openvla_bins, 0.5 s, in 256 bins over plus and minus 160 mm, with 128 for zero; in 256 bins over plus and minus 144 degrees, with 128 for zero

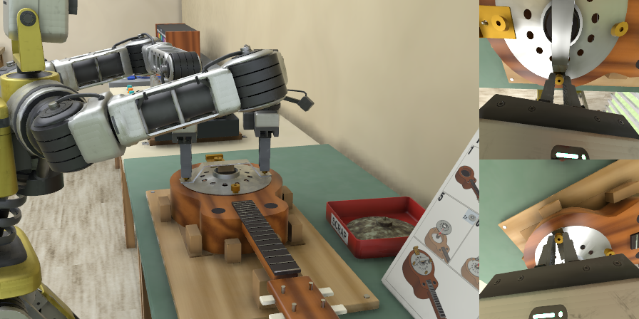R 52 8 1215, 0 95 31, 4 31 -95, 16. L -109 21 1177, 0 95 31, 5 31 -95, 16. Base. Camera 485, 0 -95 -31

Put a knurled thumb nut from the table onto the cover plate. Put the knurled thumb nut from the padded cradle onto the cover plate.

130 127 128 128 126 127 71 127 127 127 128 126 127 72 128 128 128
